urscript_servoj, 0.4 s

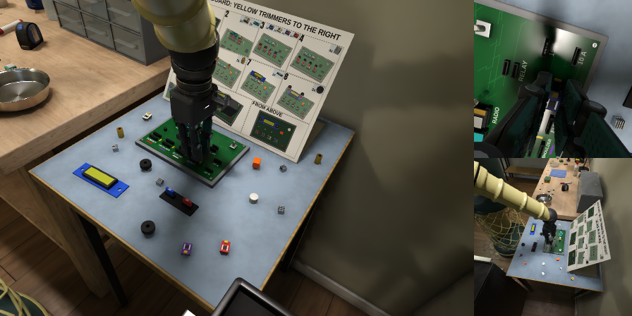R joints 131 24 28 105 -54 -47 -62, 738 -177 50, 0 0 -100, -95 -30 0, 15. Torso joints 555. Base. Camera 474 -585 494, 50 52 -70, 77 -63 9
servoj([2.2790, 0.4153, 0.4903, 1.8288, -0.9416, -0.8213, -1.0843])
rq_move(220)
set_torso([0.555])
set_base([0.000, 0.000, 0.0000])

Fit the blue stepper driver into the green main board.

servoj([2.2712, 0.4133, 0.4839, 1.8298, -0.9464, -0.8098, -1.0812])
rq_move(240)
